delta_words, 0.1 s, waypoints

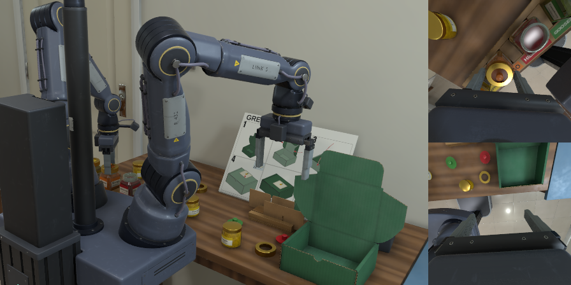R 175 394 1029, 0 100 0, 81 0 -58, 110. L -331 587 1484, 0 100 0, 3 0 -100, 65. Base. Camera 686, 1 31 95, 100 -4 0

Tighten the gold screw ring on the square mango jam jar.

R right 0 L away 1 ccw 27 close 1 B501500500
